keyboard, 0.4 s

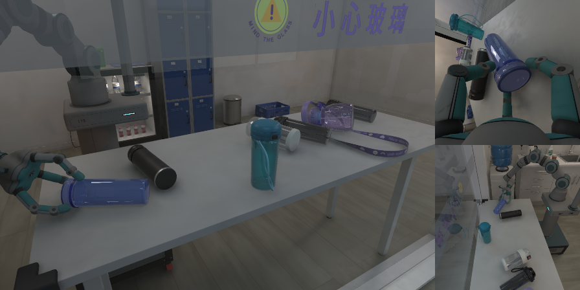R -390 382 605, 90 43 3, -43 90 -1, 75, tips 0 -39 179, 46 26 179, -44 25 179. Camera 434, -1 40 92, 100 2 0

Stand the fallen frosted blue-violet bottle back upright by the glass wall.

> d1 r1 j1 x16 thumb 0 2 0 index -2 -1 -1 middle 2 0 0
